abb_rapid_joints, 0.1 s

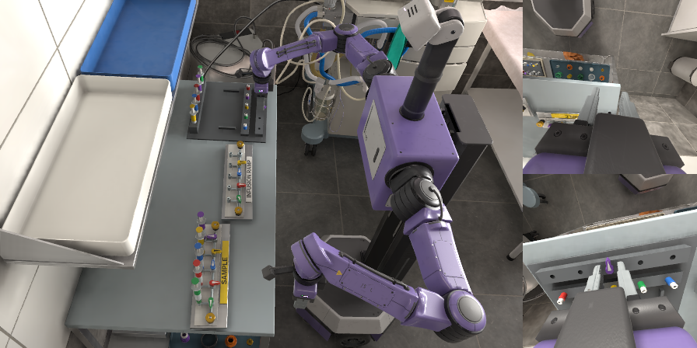R joints 56 79 119 107 -64 -106 -118, 457 -397 43, 0 0 -100, 3 100 0, 28. L joints 112 101 82 123 -39 -130 -118, 360 440 162, 0 0 -100, 12 99 0, 38. Torso joints 768. Camera 496 864 1159, -3 -63 -78, -100 0 4
T_ROB_R: MoveAbsJ [55.6,78.6,119.4,107.4,-63.6,-106.3,-117.6], vmax, fine, tool0;
T_ROB_R: g_MoveTo 28.3;
T_ROB_L: MoveAbsJ [111.9,101.0,82.1,122.6,-39.2,-129.9,-117.7], vmax, fine, tool0;
T_ROB_L: g_MoveTo 38.3;
Set_torso [768.1];

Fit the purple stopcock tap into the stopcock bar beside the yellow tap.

T_ROB_R: MoveAbsJ [55.1,78.5,119.0,107.2,-64.6,-105.0,-118.2], vmax, fine, tool0;
